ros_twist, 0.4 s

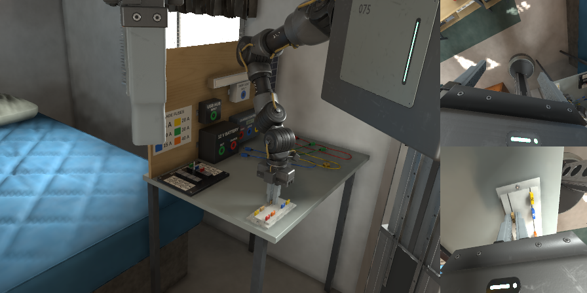R 116 -400 829, 0 0 -100, -60 80 0, 10. L 564 290 1371, 0 0 -100, 0 -100 0, 110. Base. Camera 581 582 1453, -25 -89 -38, -97 25 5

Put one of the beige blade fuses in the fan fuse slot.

right_twist: {linear: {x: 0.000, y: 0.000, z: 0.017}, angular: {x: 0.00, y: 0.00, z: 0.00}}
right_gripper: {position: 0.000}
left_twist: {linear: {x: 0.000, y: 0.000, z: 0.000}, angular: {x: 0.00, y: 0.00, z: 0.00}}
left_gripper: {position: 0.110}
cmd_vel: {linear: {x: 0.000, y: 0.000}, angular: {z: 0.000}}
